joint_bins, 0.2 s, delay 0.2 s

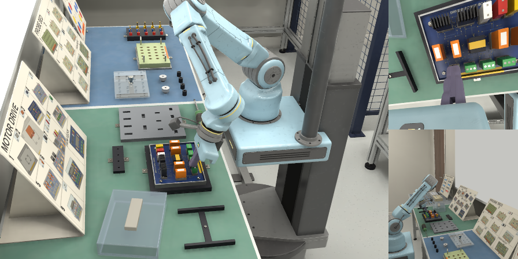R joints -16 48 66 113 -99 79 -83, 361 399 59, 37 0 -93, -1 -100 0, 0. Torso joints 420. Base. Camera 562 1447 852, -16 -82 -54, -99 16 4

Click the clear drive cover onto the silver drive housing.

123 138 128 98 142 146 130 131 127 128 128 128
